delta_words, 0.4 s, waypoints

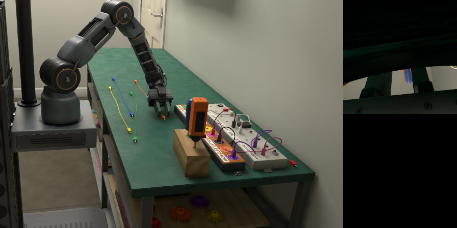R 11 549 1435, 25 50 -83, 96 1 29, 28. Base. Camera 576, 3 36 93, 100 -8 0

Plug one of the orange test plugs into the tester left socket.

R down 5 tipaway 0 close 28 B500500500
